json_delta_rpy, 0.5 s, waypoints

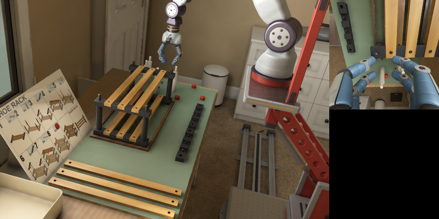R 649 -145 244, 0 0 -100, 100 0 0, 33, tips 18 -25 147, 18 24 147, -18 24 147, -18 -24 147. Base. Camera 327 1425 855, 17 -86 -49, -96 -25 11

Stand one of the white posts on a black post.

{"arm": {"position": {"x": -12.5, "y": -147.9, "z": -39.1}, "rotation": {"roll": -0.3, "pitch": 0.0, "yaw": 0.0}, "grip": 0.27, "thumb": {"thumb_x": 0.0, "thumb_y": -0.6, "thumb_z": -0.2}, "index": {"index_x": 0.0, "index_y": -0.4, "index_z": -0.4}, "middle": {"middle_x": 0.0, "middle_y": 0.4, "middle_z": 0.3}, "ring": {"ring_x": 0.0, "ring_y": 0.4, "ring_z": -0.1}}}
